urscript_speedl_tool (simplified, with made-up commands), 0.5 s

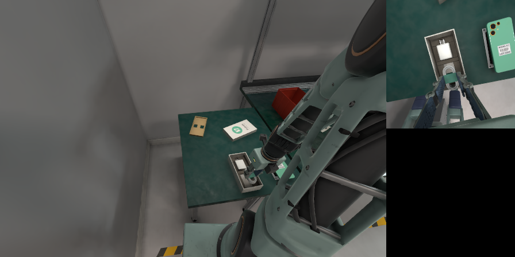R 262 603 305, -3 100 10, 98 1 19, 36. Base. Camera 692, 0 72 70, 100 0 0

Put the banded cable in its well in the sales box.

speedl(in_tool([-0.002, -0.003, 0.049, -0.02, 0.01, 0.02]), a=5)
rq_move(196)
set_base([0.000, 0.000, 0.000])
